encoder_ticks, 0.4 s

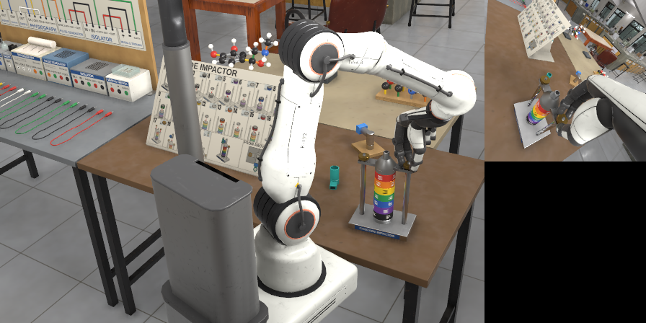R joints 20 4 117 25 69 -121, 520 -26 230, -1 1 -100, 54 84 0, 17, tips 19 47 176, 35 86 178, 9 87 177, -14 58 83, -31 58 75. Torso joints 513. Base. Camera -704 -715 1083, 57 63 -52, 71 -70 -7
2281,2097,3384,2332,2833,676,17,19,47,176,35,86,178,9,87,177,-14,58,83,-31,58,75,513,0,0,2048

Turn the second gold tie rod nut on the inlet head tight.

2240,1976,3516,2419,2543,1068,2,25,70,169,32,75,175,8,75,173,-14,60,80,-30,59,73,513,0,0,2048
